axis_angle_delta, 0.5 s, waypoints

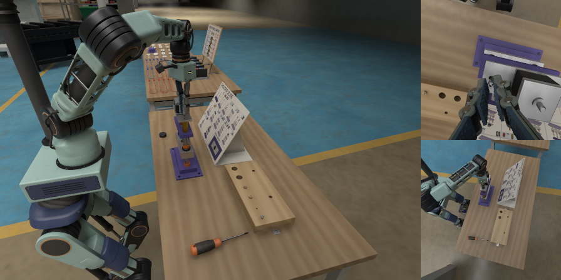R 404 111 312, 0 0 -100, -47 88 0, 10. Base. Camera 278 -740 699, 22 82 -53, 96 -26 0

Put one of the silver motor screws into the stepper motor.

position: 0.1 0.0 -1.3; rotation: 0.16 -0.49 -0.86 0.3; gripper: 0.0
base: 0.0 0.0 0.0
